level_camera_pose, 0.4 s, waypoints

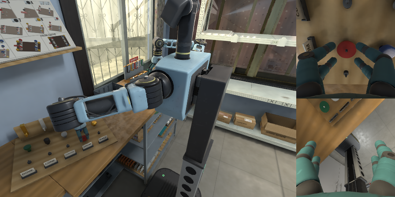R 69 406 1044, 0 100 0, 97 0 23, 112, tips 19 -66 131, 19 66 131, -19 66 131, -19 -66 131. L -382 633 617, 1 100 0, -58 1 81, 38, tips 18 27 131, 19 -27 131, -19 -27 131, -19 27 131. Base. Camera 676, 0 52 86, 100 0 0
R517601511500600500597500523112t500500500i500500500m500500500r500500500 L404658404501600500442501581038t500500500i500500500m500500500r500500500 B500500500

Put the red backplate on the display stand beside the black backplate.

L404663405501600500441500581038i500501500
